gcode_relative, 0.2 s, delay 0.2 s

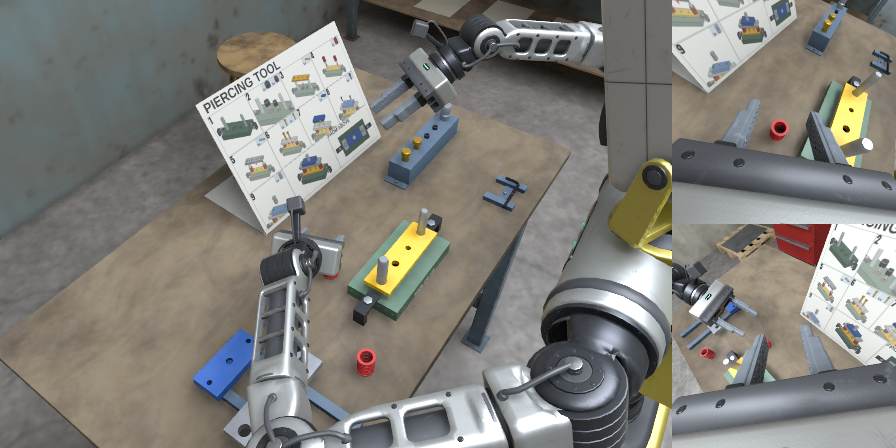R 490 -171 287, 52 64 -57, 78 -63 0, 40. L 496 20 131, 25 -80 -55, -95 -30 1, 57. Base. Camera 115 562 879, 37 -57 -73, -84 -54 0

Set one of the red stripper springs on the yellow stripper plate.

T2 G91 G1 X0.5 Y-5.9 Z-15.4 A0.1 B0.2 C-1.2 S52.2
